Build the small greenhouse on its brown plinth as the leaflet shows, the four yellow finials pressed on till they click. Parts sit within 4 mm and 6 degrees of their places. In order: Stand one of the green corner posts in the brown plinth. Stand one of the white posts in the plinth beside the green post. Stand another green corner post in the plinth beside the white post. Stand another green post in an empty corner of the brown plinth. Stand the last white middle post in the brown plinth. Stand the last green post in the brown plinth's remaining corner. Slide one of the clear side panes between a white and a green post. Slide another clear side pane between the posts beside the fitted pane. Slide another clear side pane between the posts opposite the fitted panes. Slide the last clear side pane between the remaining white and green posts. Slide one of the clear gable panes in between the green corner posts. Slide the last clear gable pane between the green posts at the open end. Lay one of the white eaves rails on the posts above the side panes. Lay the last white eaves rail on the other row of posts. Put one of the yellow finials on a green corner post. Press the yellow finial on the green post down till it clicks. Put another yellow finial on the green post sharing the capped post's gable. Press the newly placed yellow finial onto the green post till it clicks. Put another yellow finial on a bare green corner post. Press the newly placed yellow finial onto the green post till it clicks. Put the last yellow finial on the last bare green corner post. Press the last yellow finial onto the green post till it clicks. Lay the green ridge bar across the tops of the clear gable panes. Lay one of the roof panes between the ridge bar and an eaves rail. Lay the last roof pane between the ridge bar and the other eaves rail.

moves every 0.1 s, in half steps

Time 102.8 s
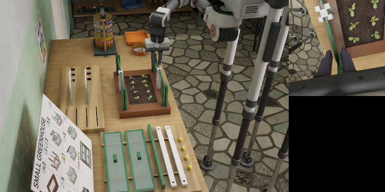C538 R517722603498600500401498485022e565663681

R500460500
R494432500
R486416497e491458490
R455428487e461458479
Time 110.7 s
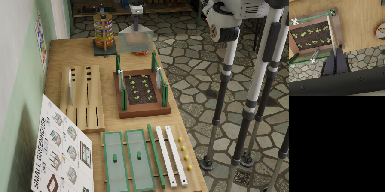C538 R493683613498600501484499599003e561637672

R501512501
R500512500500502500500
R500512500
R499512501
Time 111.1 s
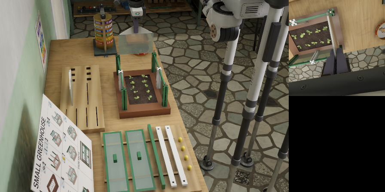C538 R493685614499600501485499599003e561638673

R500512500
R500512500
R500512500
R500510500
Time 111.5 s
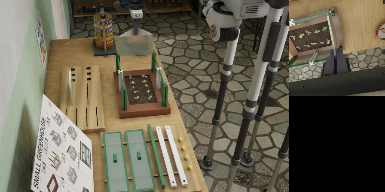C538 R493688614499600501485499599003e561640673

hold
hold
R500500500
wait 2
R500514500
R500536500
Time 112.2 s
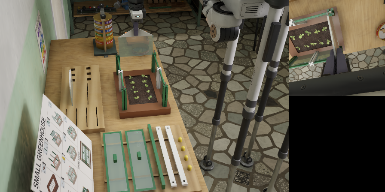C538 R493689614498600501485499599003e561640674

R500558500e497520506
R500570500e495524507
R500574500e494530508
R500574500e494532508
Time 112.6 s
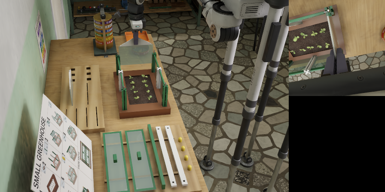C538 R493700614499600501485499599003e560646675

R500566500
R500554500
R500532500
hold
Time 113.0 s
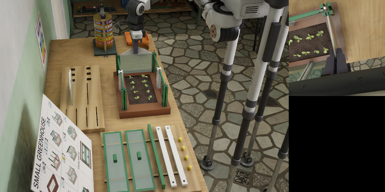C538 R493714614499600501485499599003e559651676

hold
R500502500500500500517
hold
hold
hold
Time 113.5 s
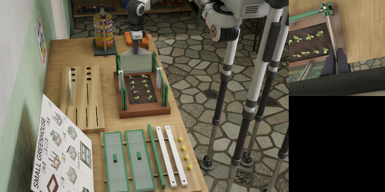C538 R493714614499600501485499599014e559651676

hold
hold
R500492500
R500470500
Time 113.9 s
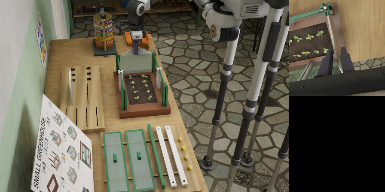C538 R493713614499600500485499599020e559651676

R497444500500498500500
R486426494500492500500e493464487
R471430486500484500504
R453458475500472500500
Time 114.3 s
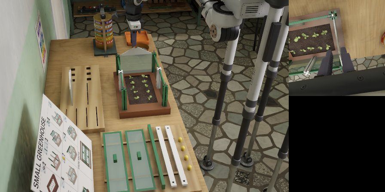C538 R489699612498600500477499597020e557645674

R439492469500462500500
R431508466500458500500e431514466
R431510466500458500500e432512462
R431510466501460501500e437510461
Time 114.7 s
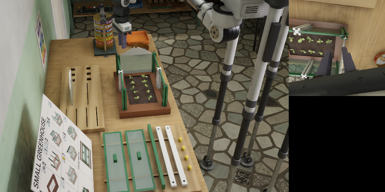C538 R475700605499600500450499587024e544647667

R432510465501460501500
R431510466501460501500
R431510466500458500500
R431510466500458500500
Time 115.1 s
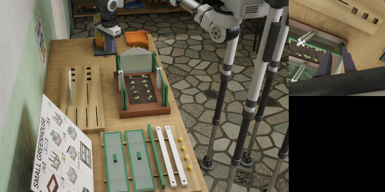C538 R462702598499600500428499569024e531651659

R432510465501458501500e448512450
R432510465500460503500e453508449
R431510466500460503500e451512444
R431510466500458500500e453516440
